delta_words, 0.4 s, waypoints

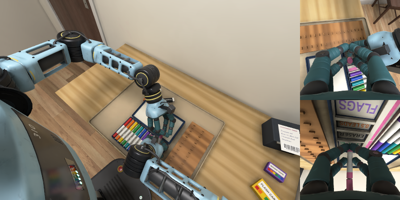R 11 602 175, 27 86 44, -86 0 52, 0, tips 19 -8 130, 19 6 130, -19 12 131, -19 -13 132. L 39 512 198, 27 78 -57, -78 -17 -60, 0, tips 19 4 131, 19 -9 131, -19 -13 131, -19 13 131. Base. Camera 1431, -3 83 56, 100 3 0

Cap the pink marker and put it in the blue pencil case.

R right 0 tipaway 0t500502499i500497499m500494498r500506498 L right 1 up 8 away 2 open 13t500512501i500492501m500498500r500502500 B500500500
